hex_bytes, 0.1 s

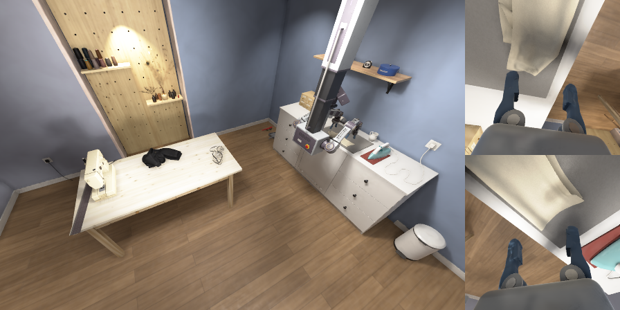R 1305 1180 1580, 0 100 0, 100 0 -6, 71. L 1204 1180 1786, 0 100 0, -90 0 -44, 72. Base. Camera 1303, 0 68 74, 100 0 0

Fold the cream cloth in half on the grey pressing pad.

82A84184E7E380176D52E800800800800800800019800800800
